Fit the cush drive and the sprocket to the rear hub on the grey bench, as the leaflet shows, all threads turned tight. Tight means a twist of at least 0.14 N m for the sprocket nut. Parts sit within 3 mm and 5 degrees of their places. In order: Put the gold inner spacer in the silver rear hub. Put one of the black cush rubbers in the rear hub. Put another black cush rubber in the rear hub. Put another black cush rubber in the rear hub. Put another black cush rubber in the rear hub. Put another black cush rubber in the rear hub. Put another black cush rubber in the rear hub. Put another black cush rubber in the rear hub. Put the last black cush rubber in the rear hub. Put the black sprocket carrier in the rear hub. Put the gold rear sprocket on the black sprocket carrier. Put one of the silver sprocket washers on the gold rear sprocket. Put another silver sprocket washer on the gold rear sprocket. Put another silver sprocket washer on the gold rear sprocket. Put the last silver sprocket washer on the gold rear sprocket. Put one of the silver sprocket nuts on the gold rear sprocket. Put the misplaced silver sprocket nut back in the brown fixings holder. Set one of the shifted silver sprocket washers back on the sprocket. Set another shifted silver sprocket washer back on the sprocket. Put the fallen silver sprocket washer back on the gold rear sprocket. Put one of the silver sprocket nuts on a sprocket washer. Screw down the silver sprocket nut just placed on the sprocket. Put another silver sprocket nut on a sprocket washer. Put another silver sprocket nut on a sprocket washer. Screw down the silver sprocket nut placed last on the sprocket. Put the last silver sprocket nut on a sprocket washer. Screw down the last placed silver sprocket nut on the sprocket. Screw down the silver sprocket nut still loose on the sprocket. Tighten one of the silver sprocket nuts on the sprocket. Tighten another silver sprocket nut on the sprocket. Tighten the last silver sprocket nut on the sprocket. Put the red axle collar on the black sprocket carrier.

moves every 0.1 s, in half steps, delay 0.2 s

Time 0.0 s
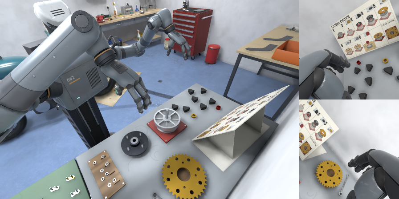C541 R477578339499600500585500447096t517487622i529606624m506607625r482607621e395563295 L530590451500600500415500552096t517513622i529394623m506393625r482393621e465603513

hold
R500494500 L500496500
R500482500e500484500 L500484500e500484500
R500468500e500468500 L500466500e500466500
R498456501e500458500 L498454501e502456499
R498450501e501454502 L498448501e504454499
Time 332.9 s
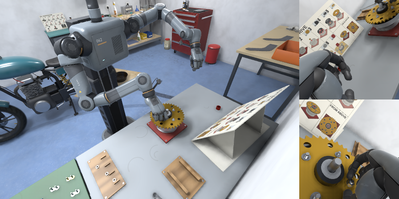C541 R499644372500600500554500416010t518528608i526566610m506543575r487540567e401628393 L563623465499600500480500598008t517471608i525437609m506456575r487460567e509550557

R540500527 L502502499
R516500545 L503502503
R489500546t507501500
R468502511e468508498 L503502505
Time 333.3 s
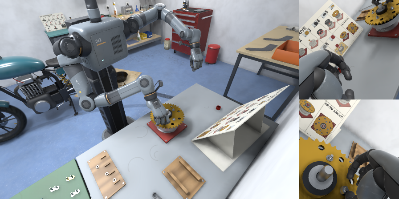C541 R502644369499600500553500415010t511527608i526564609m506543575r487540567e405627393 L562622463500600500480500598008t517471608i525437609m506456575r487460567e509550556

R464500474e465502486
R486500456 L497496495
R515502461t499500500
R536500495
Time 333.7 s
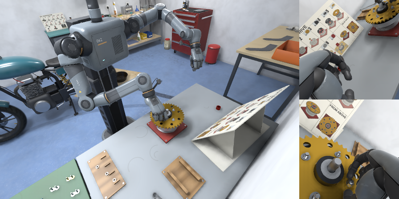C541 R499644372500600500554500416010t518528608i526566609m506543575r487540567e401628393 L563623465499600500480500598008t517471608i525437609m506456575r487460567e509550557

R538500527
R514498531
R491498521t508500500
R491498515t509499500 L502502508
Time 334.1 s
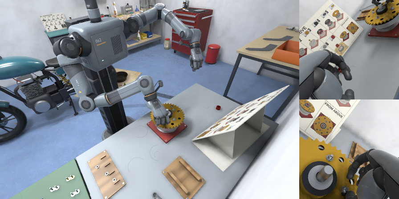C541 R502644369499600500553500415009t509529607i526564609m506543575r487540567e404627393 L563622463500600500480500598008t517471608i525437609m506456575r487460567e509550556

Rt505500500
R498500501t501500500 L500500500
R495500497t499500500 L498498494
hold
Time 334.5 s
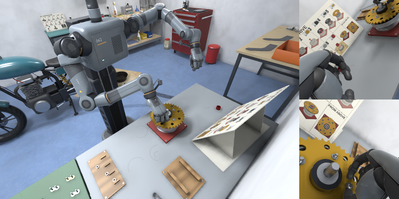C541 R501644371500600500554500416009t519528607i526564609m506543575r487540567e403628393 L563623465499600500480500598008t517471608i525437609m506456575r487460567e509550557

R498496499 L499500498
R500474500t499501500i500499500
R500448500
R495424495500494500500
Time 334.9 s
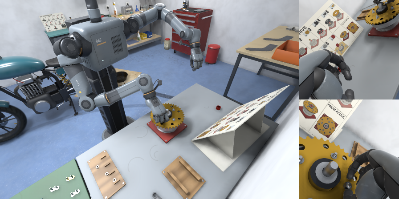C541 R501644371500600500554500416009t518528607i526564609m506543575r487540567e403628393 L563622464500600500480500598008t517471608i525437609m506456575r487460567e509550556

R489416489500488500500e518482475
R478442479500478500500
R468476471500468500500
R462500465500462500500
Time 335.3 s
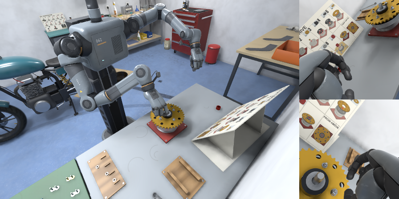C541 R500629370500600500558500418008t517529607i525563609m506543575r487540567e407625390 L563622464500600500480500598008t517471608i525437609m506456575r487460567e509550556

R461512463500462500500
R463518462500462500500
R464518464500464500500
R464518466500464500500
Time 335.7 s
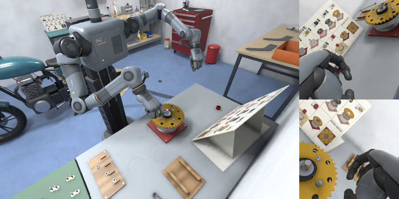C541 R492627363500600500577500436008t517529607i525563609m506543575r487540567e396625385 L563622464500600500480500598008t517471608i525437609m506456575r487460567e509550556

R464518466500462500500
R462518465502462499500
R462518465502464499500
R464518464500464500500
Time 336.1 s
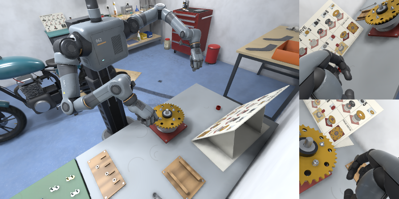C541 R483632354500600500593500464008t517529607i525563609m506543575r487540567e381623381 L563623464500600500480500598008t517471608i525437609m506456575r487460567e509550556

R464518464500464500500
R464518464500462500500
R462520465501462502500
R464518466500464500500
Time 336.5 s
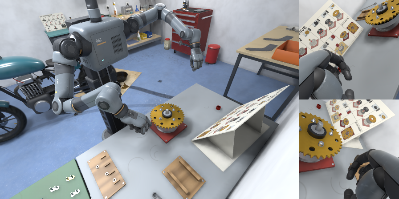C541 R476635347500600500599500488008t517529607i525563609m506543575r487540567e375620379 L563622464500600500480500598008t517471608i525437609m506456575r487460567e509550556

R464518464500462500500
R462518465500462500500
R462518465500462500500
R464518466500464500500
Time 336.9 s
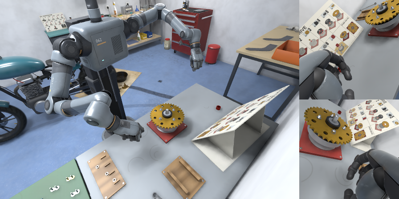C541 R468640339500600500599500517008t517529607i525563609m506543575r487540567e371616374 L563622464500600500480500598008t517471608i525437609m506456575r487460567e509550556

R464518464500464500500
R464518464501462502500
R464516466501462502500
R464518466500462500500
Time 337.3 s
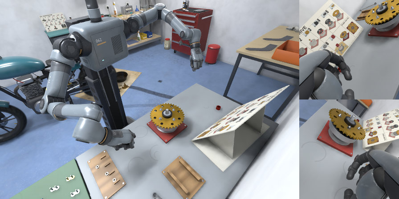C541 R460644332500600500590500544008t517529607i525563609m506543575r487540567e370612370 L563622464500600500480500598008t517471608i525437609m506456575r487460567e509550556

R464518464498462501500
R462518465498462501500
R462518465500464500500
R464520464500464500500
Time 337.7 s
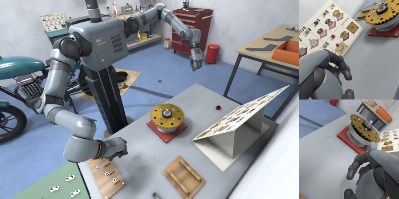C541 R452648324500600500574500568008t517529607i525563609m506543575r487540567e373607365 L563622464500600500480500598008t517471608i525437609m506456575r487460567e509550556

R464526466501462502500
R467538467499464502500
R470548471498468501500
R481550482500480500500
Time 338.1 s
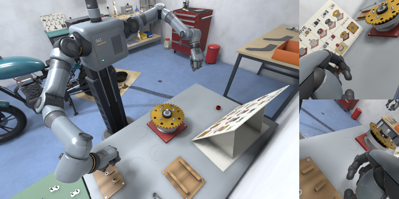C541 R443654315500600501549499587008t517529607i525563609m506543575r487540567e381601359 L563622464500600500480500598008t517471608i525437609m506456575r487460567e509550556

R492544492
R498526499498498501500
R500508500
hold
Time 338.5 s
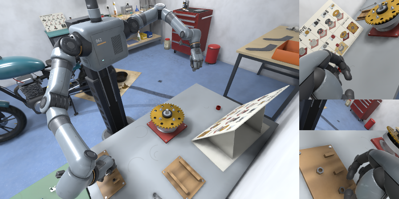C541 R439663312500600501538499593008t517529607i525563609m506543575r487540567e386601359 L563622464500600500480500598008t517471608i525437609m506456575r487460567e509550556

hold
R500506500500504500500
R499512498500506500500
R500516500
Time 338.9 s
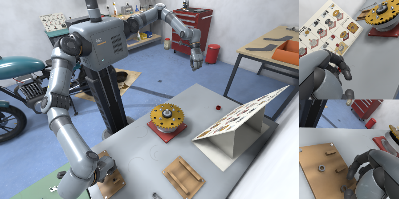C541 R439664312500600500537500593008t517529607i525563609m506543575r487540567e386601359 L563622464500600500480500598008t517471608i525437609m506456575r487460567e509550556

R502516499
hold
hold
hold
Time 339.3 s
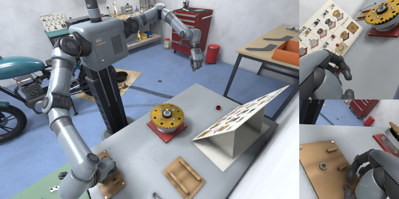C541 R439668312500600500540500592008t517529607i525563609m506543575r487540567e387602359 L563622464500600500480500598008t517471608i525437609m506456575r487460567e509550556

hold
Rt500504500i499495500
hold
Ri499495500
Rt500502500i499495500
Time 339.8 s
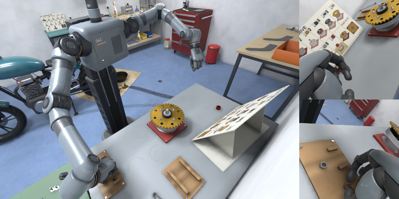C541 R439667312500600500540500592004t517532607i525560609m506543575r487540567e387602359 L563622464500600500480500598008t517471608i525437609m506456575r487460567e509550556

Rt500502500i499495500
Rt500498500i500499500
Rt501500499i500498498m500500499r500500499
Rt501503498i500498497m500500497r500500497
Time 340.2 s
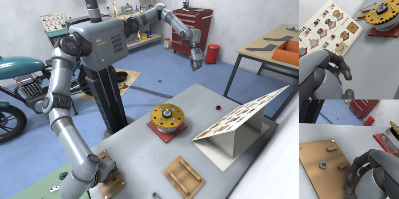C541 R439667312500600500540500592001t517533608i525556610m506543575r487540567e387602359 L563622464500600500480500598008t517471608i525437609m506456575r487460567e509550556

Rt501505499i500495498
Rm500500497r500500497
Rt500504499m500500497r500500497
Rm500500497r500500497
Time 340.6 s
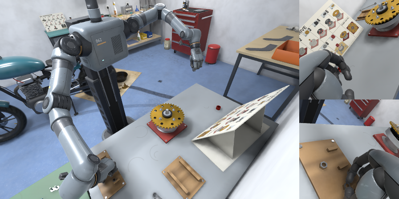C541 R439667312500600500540500592001t518532607i525556609m506543572r487540564e387602359 L563622464500600500480500598008t517471608i525437609m506456575r487460567e509550556

Rm500500497r500500497
R500502500m500500497r500500497
R501498502
R501478504
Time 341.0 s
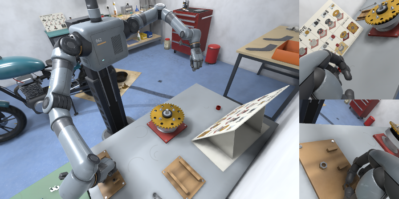C541 R439667312500600500540500592001t517532608i525556609m506543568r487540560e387602359 L563622464500600500480500598008t517471608i525437609m506456575r487460567e509550556

R506454509m500501498r500501499
R527446532
R548446556e474504505
R561456573e478502504
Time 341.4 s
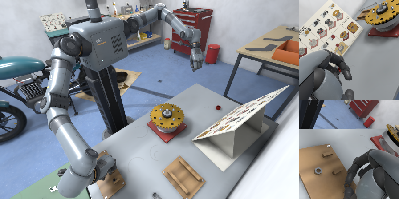C541 R441661313500600500540500592001t517532608i525555609m506544566r487541559e385602359 L563623464500600500480500598008t517471608i525437609m506456575r487460567e509550556

R566464578e491506504 L501500502
R569468579
R567470580
R567468580
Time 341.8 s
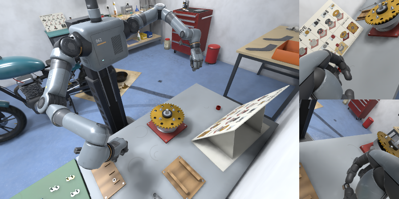C541 R454652329500600500540501592001t517532608i525555609m506544565r487541558e380603360 L563622464500600500480500598008t517471608i525437609m506456575r487460567e509550556

R567468580
R569470579
R568468577
R566470578500498500500
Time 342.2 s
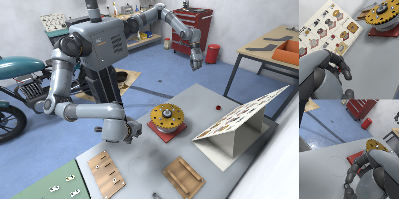C541 R469645347500600500540500592001t517532608i525555609m506544565r487541558e384606362 L563622464500600500480500598008t517471608i525437609m506456575r487460567e509550556

R567470582
R569470581
R569472579
R567476580
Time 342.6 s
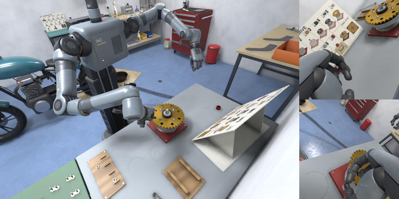C541 R484638365499600500539501592001t517532608i525555609m506544565r487541558e394608364 L563622464500600500480500598008t517471608i525437609m506456575r487460567e509550556

R567478580
R563488574
R557502566
R534520541
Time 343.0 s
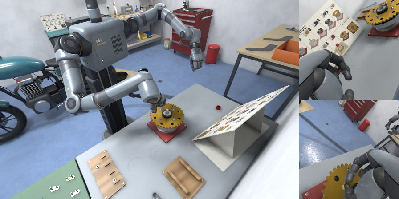C541 R500633384499600500539501592001t517532608i525555609m506544565r487541558e410608368 L563622464500600500480500598008t517471608i525437609m506456575r487460567e509550556

R513532517501498498500
R501526502
hold
hold
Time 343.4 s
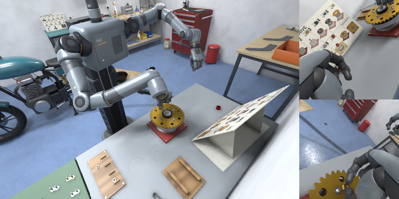C541 R505638390500600500538500592001t517532608i525555609m506544565r487541558e414608370 L563623464500600500480500598008t517471608i525437609m506456575r487460567e509550556

hold
hold
R498504501498500501500
R496508501497500503500
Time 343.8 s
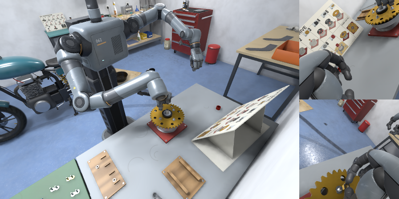C541 R505638390500600500538500592001t517532608i525555609m506544565r487541558e413609371 L563622464500600500480500598008t517471608i525437609m506456575r487460567e509550556

R498510501497500503500
R500508500496500501500
R499506502
R499506502
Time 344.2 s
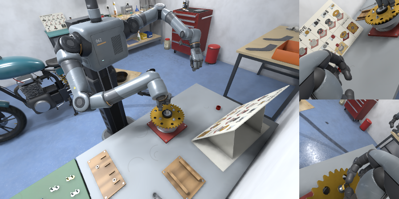C541 R505640390499600498538502592001t517532608i525555609m506544565r487541558e413609371 L563622464500600500480500598008t517471608i525437609m506456575r487460567e509550556

R500506500
R500506500
hold
hold
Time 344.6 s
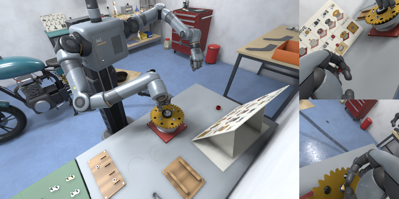C541 R505641390499600497538503592001t517532608i525555609m506544565r487541558e413609371 L563622464500600500480500598008t517471608i525437609m506456575r487460567e509550556

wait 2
R499502498
R499504498
R498504501
R498502501
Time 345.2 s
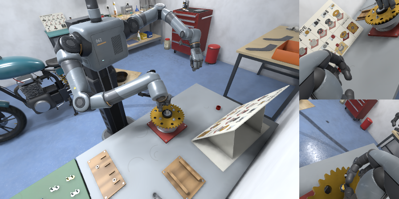C541 R505642390499600497538503592001t517532608i525555609m506544565r487541558e413609371 L563622464500600500480500598008t517471608i525437609m506456575r487460567e509550556

hold
R500502500
hold
R500500500
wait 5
Rt501503499i500498499r500501500
Rt500501500i500499500r500501500
Rt500499500i500501500r500499500
Rt500498500i500502500r500499500
Rt500497500i500503500
Rt500496500i500507500m500499504r500500503
Rt500498500m500500506r500499505
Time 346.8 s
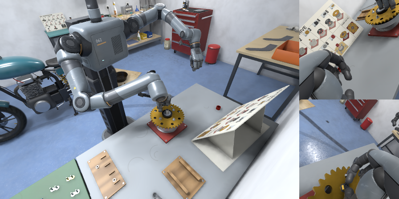C541 R505642390499600497538503592002t517532608i525556609m506544565r487541558e413610371 L563622464500600500480500598008t517471608i525437609m506456575r487460567e509550556

Rt501500500m500500506r500499506
Rm500500506r500500505
Rr500500504
hold
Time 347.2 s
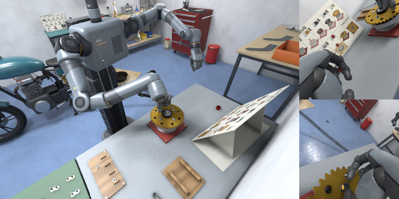C541 R505642390499600497538503592008t517529608i525562609m506544570r487540563e413610371 L563622464500600500480500598008t517471608i525437609m506456575r487460567e509550556

Rm500500501
hold
R498492501t500499500i500501500
R498472501
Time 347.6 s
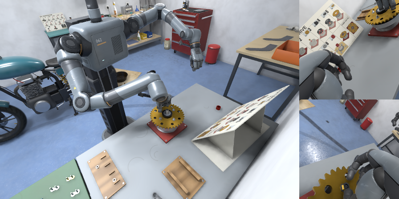C541 R505642390499600497538503592007t518529608i525563609m506544574r487540567e413610371 L563622464500600500480500598008t517471608i525437609m506456575r487460567e509550556

R498450499
R492428494
R478426481500502500500
R454460460500504500500
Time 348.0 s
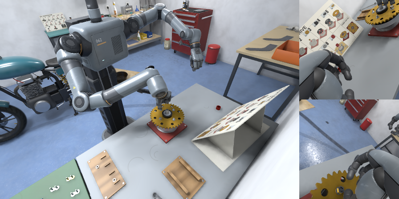C541 R504634390499600497538503592008t518529608i525563609m506544574r487540567e413608370 L563623464500600500480500598008t517471608i525437609m506456575r487460567e509550556

R435496441500506500500
R427520435502506499500
R426530433502504499500
R429532434501504502500
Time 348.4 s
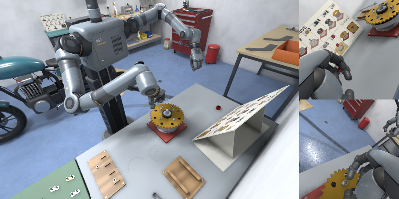C541 R493628380499600497541503591009t518529608i525564609m506544574r487540567e406607366 L563623464499600500480500598008t517471608i525437609m506456575r487460567e509550556

R429530436501506502500
R429530436500506500500
R427530436500506500500
R427530436501506502500
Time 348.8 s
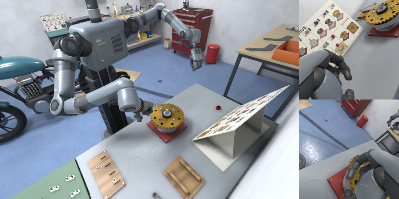C541 R478634365500600498545502589009t518529608i525564609m506544574r487540567e390608364 L563623464499600500480500598008t517471608i525437609m506456575r487460567e509550556

R429530436501506502500
R431530435500506500500
R429532436500504500500
R427532436500504500500
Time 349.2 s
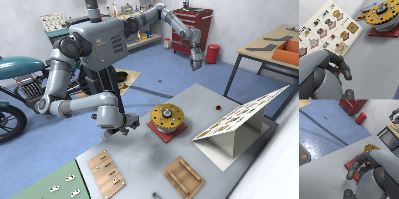C541 R462641351499600499549501587009t517529608i525564609m506544574r487540567e376607365 L563622464500600500480500598008t517471608i525437609m506456575r487460567e509550556

R429530436500506500500
R429530436500506500500
R429530434500506500500
R429530434500506500500
